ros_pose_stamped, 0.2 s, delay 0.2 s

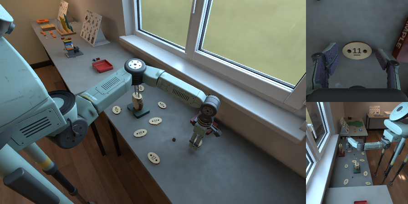R 690 -297 25, 0 0 -100, 100 1 0, 81. Base. Camera 186 -438 697, 55 51 -66, 68 -73 1
pose: {position: {x: 0.6897, y: -0.2973, z: 0.0252}, orientation: {x: -0.703, y: -0.711, z: 0.001, w: 0.002}}
gripper: {position: 0.0812}
base: {forward: 0.0000, left: 0.0000, turn_left: 0.000}

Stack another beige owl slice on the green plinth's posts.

pose: {position: {x: 0.6900, y: -0.2973, z: 0.0172}, orientation: {x: -0.703, y: -0.711, z: 0.001, w: 0.001}}
gripper: {position: 0.0602}
base: {forward: -0.0001, left: 0.0003, turn_left: 0.000}
